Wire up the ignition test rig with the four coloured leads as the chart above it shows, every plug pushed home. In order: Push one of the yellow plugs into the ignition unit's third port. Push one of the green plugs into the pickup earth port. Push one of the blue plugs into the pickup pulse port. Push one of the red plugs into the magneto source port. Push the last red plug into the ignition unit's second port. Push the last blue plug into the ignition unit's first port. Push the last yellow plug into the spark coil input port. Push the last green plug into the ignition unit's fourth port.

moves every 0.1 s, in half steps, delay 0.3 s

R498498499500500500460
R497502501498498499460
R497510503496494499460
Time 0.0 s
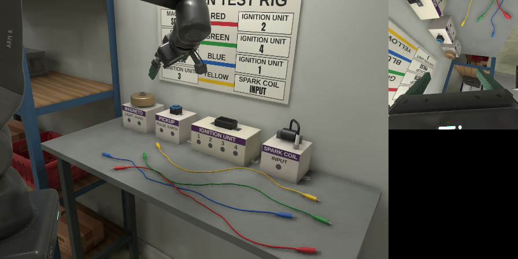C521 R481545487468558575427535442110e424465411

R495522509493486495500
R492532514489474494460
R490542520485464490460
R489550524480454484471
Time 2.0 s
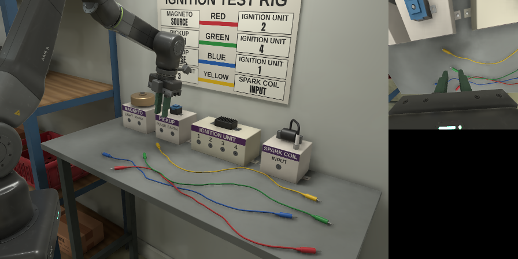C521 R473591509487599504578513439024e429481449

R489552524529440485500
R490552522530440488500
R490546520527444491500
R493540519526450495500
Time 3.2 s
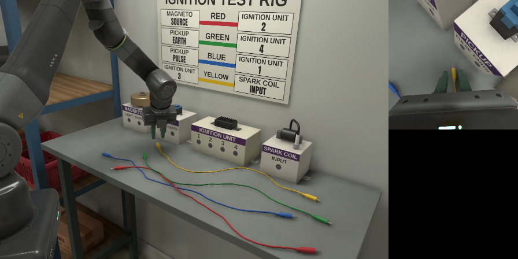C521 R469615520488591539595500530024e434488456

hold
R498496495
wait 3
R499506497
R501516498
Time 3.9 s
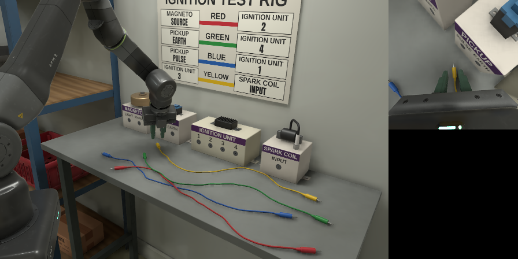C521 R468615520488591539595500530024e433488456

R501526498
R500530500
R500530500
R501526498
R501516498
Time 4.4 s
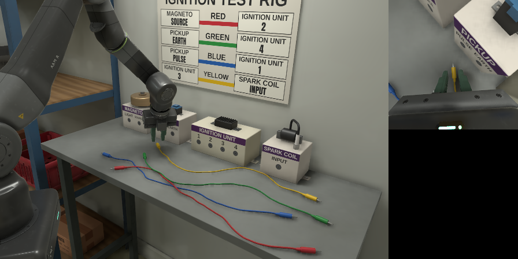C521 R469618520488591539595500530024e435490458

R499508497
hold
R497502497
R497502497500498500476
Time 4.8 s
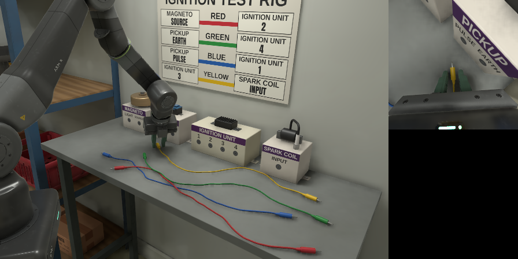C521 R469624520488591539595500530024e437494460

hold
R499502497500500500500
hold
hold
hold
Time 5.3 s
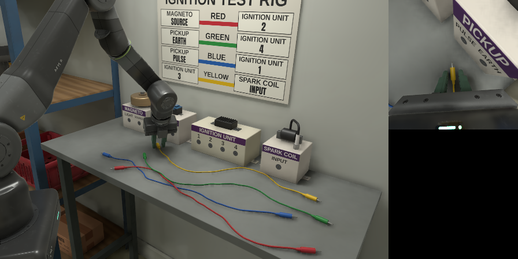C521 R469624520488591539595500531024e437494461

hold
hold
R501494498500502500500
R502482494500506500500
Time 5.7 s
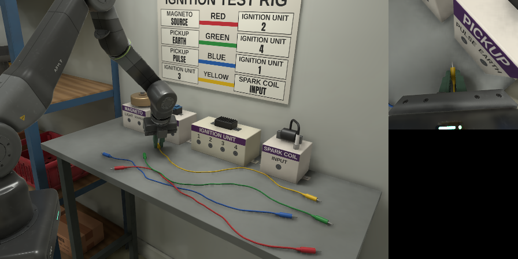C521 R469624520487591539595500531011e437494461

R511462487500514500500
R524448477500522500500
R542446462500530500500
R558452447500538500500
R574466434501542498500
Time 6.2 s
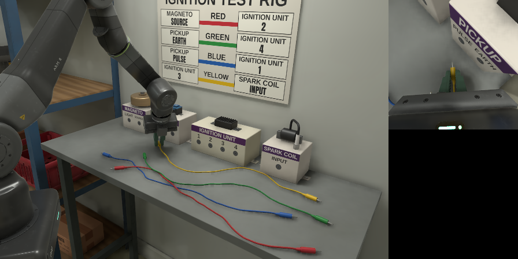C521 R470621519489591539597500526011e436491458

R583482429501544498500
R588492426500544500500
R588498426500544500500
R587502428500542500500
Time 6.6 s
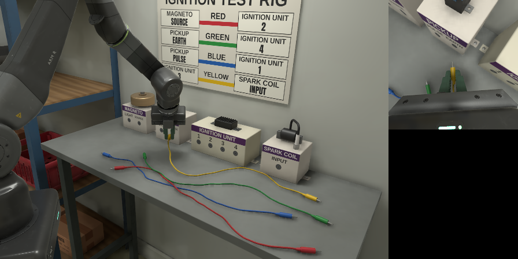C521 R482611509500591541600500499011e436484449

R583506433498542499500
R577510448499538497500
R568516466501534498500
R552518486500526500500
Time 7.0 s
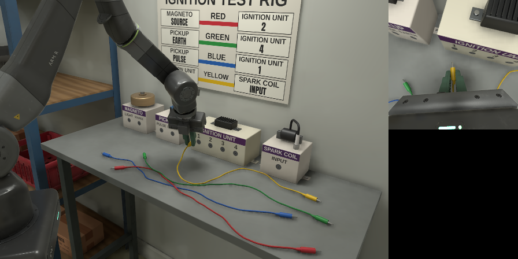C521 R501611494513591539595501467011e443484442

R538518502498518499500
R521510508499512497500
R510504508501508498500
R503500503
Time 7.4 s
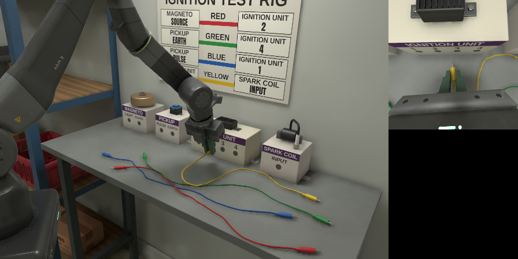C521 R516614486522591534583501445011e450488441

hold
hold
R500498500
R503496503
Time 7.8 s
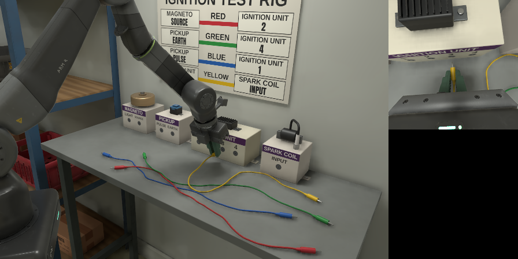C521 R520616488525591532580500440011e452490443

R503496508
R505498510
R507498509
R508498507
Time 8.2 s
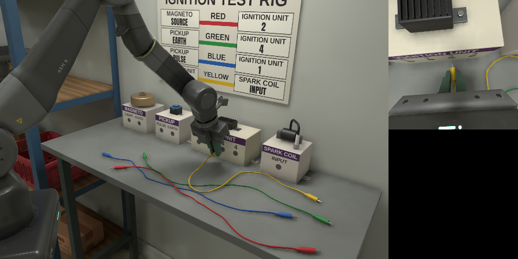C521 R520616489525591532580500440011e452490443

R504498506
R502498505
hold
hold
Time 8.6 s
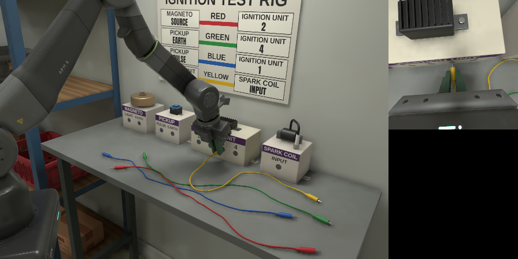C521 R522616491525591532580500440011e452492445

R504498506
R507496509
R510496512503500497500
R513496516
R513496518
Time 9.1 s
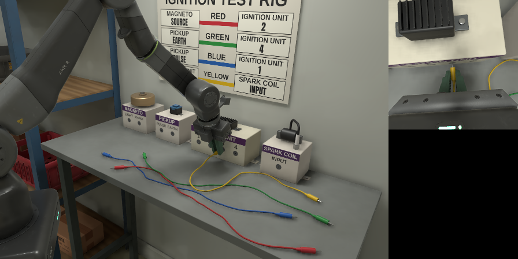C521 R522616491524592532580500440011e453492445

R516496519506500496500
R517496522
R519496524
R519496524
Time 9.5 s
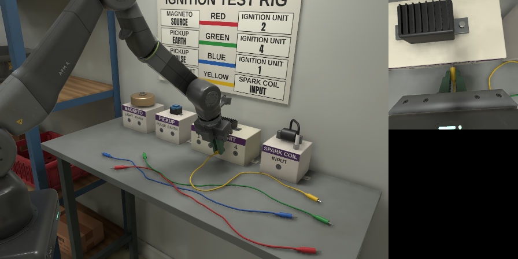C521 R523616492524592532580500440011e453493446

R519496524
hold
hold
R521496525
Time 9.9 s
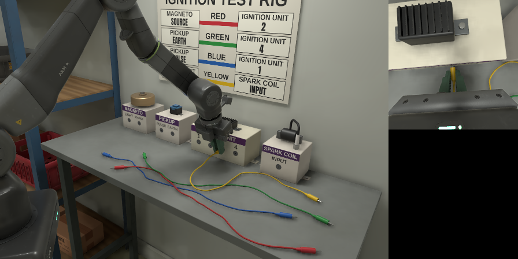C521 R523616492523592531580500440011e454494446

R520496527507500492500
R520496527
hold
hold
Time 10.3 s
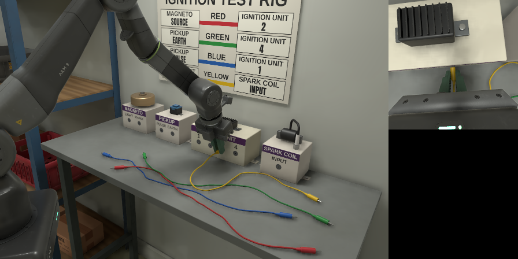C521 R523616493523592531580500440011e454494446

hold
R514496518
R511496515507498494500
R507496509506498496500
R503496503503500497500
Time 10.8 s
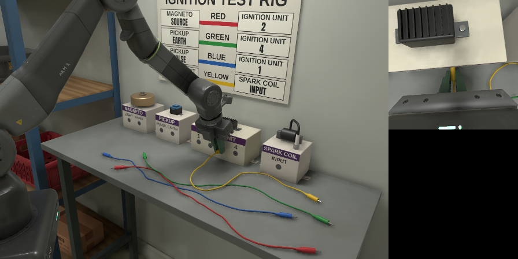C521 R524616493524592531580500439011e454494446

R500496500
R497498497501500498500
R495496496
hold
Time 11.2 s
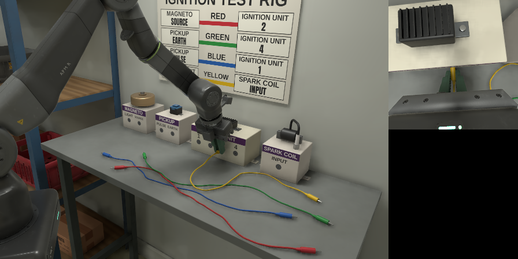C521 R524616493524591532580500440011e454493446

hold
R495496496500500500514
hold
hold
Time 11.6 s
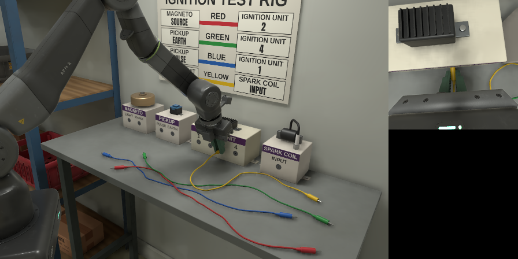C521 R524616493525591533580500440011e453493446

hold
hold
hold
R501500498
hold
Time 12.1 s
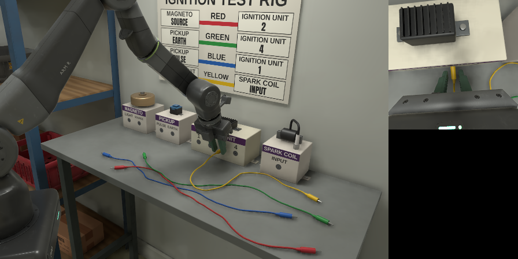C521 R523615493525591532580499440025e453493446

hold
hold
R496492494500498500500
R490484488500494500500
R479474477500488500500
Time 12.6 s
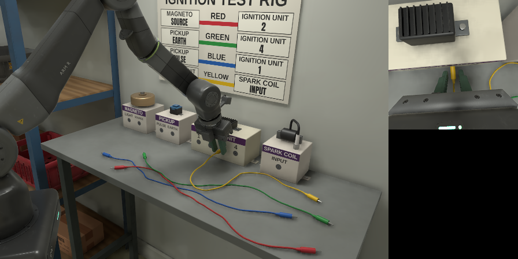C521 R523616493525591532580500440025e453493446

R465468469500482500500
R444468468500474500500
R423474473499468502500
R407484491499464502500
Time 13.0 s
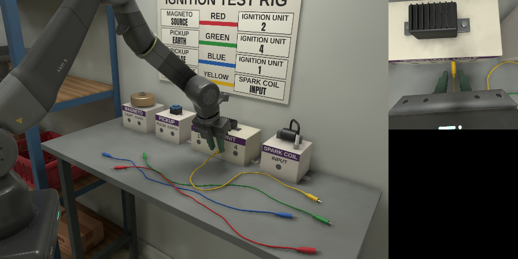C521 R520612489523591534583499445025e451490443

R398492509500462500500
R394496520500460500500
R394496526499460502500
R394500530499462502500
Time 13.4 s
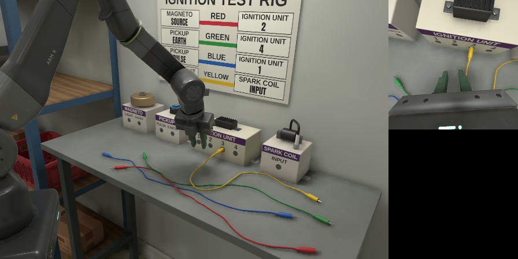C521 R503607486514591538594500467025e444482437

R394504532500462500500
R399512530500462500500
R408518527499464502500
R426524519499470502500
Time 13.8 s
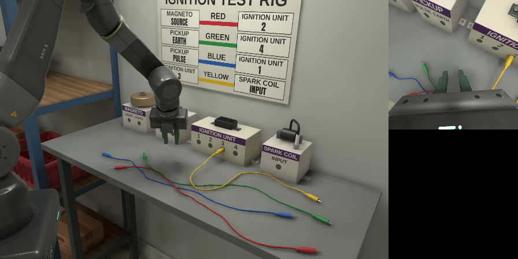C521 R481608492502592540600500495025e435478438

R446526514500478500500
R466522506500486500500
R482516502500490500500
R492508499
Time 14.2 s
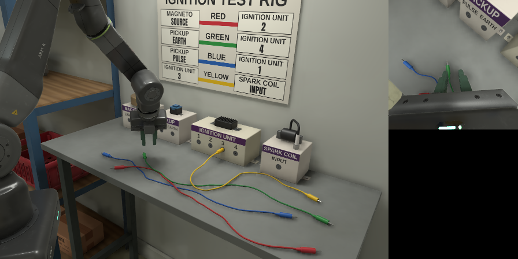C521 R463612498493592539598500519025e429478443

hold
R499498497
hold
hold
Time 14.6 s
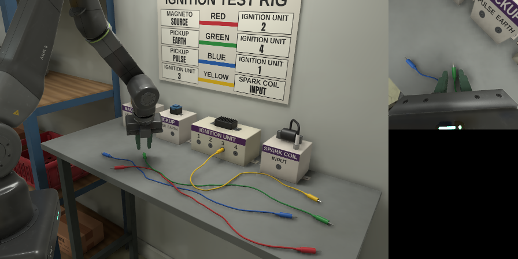C521 R459615499490592538597500525025e429480446

hold
R501510498
R503524499
R503534499
R501534498
R501528498
R501516498
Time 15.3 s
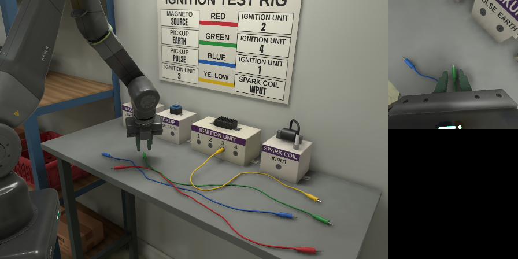C521 R459618499490592538597500525025e431481448

R499508497
hold
hold
R499500497500500500476
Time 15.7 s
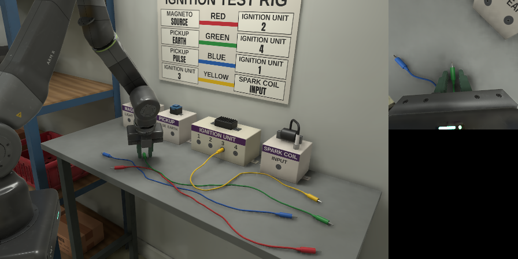C521 R460624499490592538597500525025e434485452

hold
hold
hold
hold
hold
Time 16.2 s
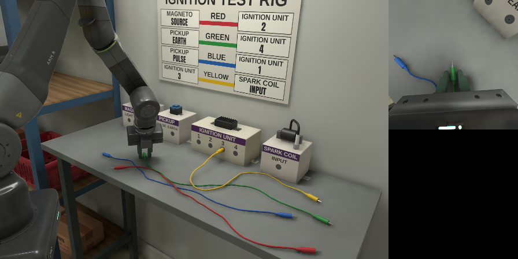C521 R459624499490592538597500525011e434485452

R500492500502504501500
R502482501502508501500
R503464503500518500500
R507450509500530500500
R515442523500544500500
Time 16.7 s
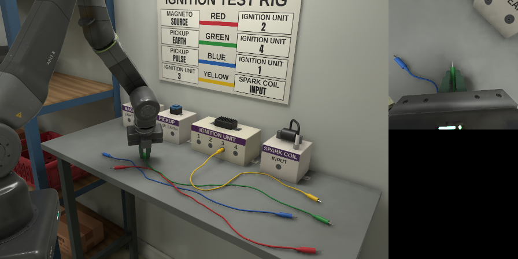C521 R460624499490592539597500524011e434485451

R523448536500554500500
R531470548498560499500
R538492553501560498500
R540510554501556498500
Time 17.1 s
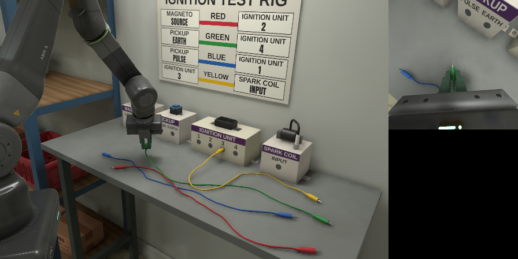C521 R462615501499592540600500503011e427480447

R538520553502550501500
R531522542502538501500
R525516531501528498500
R516508519501520498500
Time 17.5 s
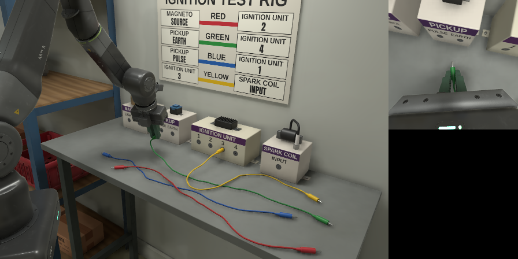C521 R469612513516592536592500461011e423482453

R509504510502512501500
hold
R501498498
hold
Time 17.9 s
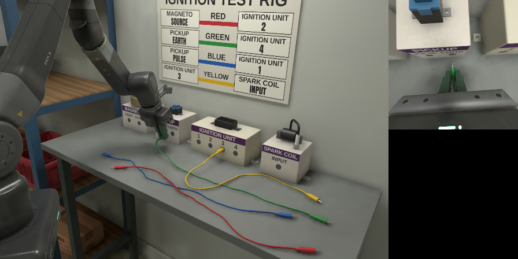C521 R475616520523592532581499442011e425488460

hold
R500498500
R502498505
R505498508
R505498508
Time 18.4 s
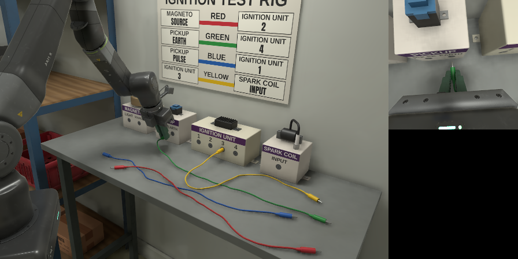C521 R475616521524592532580500440011e425488460

R506500507
R508498507
R506498507
R505498504
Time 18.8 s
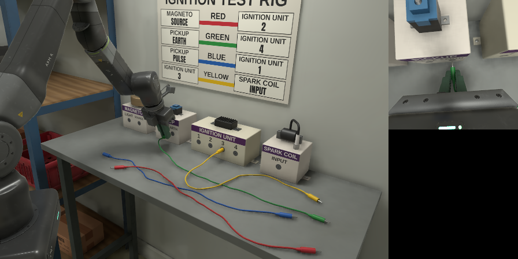C521 R477616523523592532580500440011e426489461

R503498503
hold
hold
R504498506
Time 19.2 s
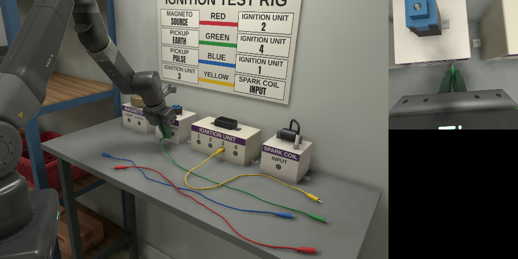C521 R478616524523592531580500440011e426490462

R507498509
R510498514503500497500
R513498518
R514496518
R516496521505500498500
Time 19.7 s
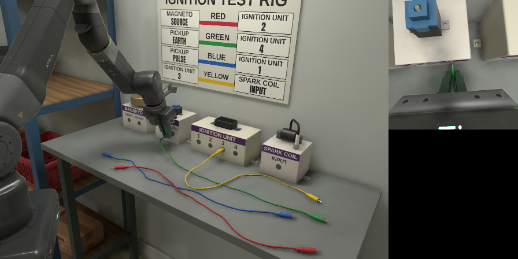C521 R478616524523592531580500440011e427490462

R519496524
R520496527
R520496527508498495500
hold
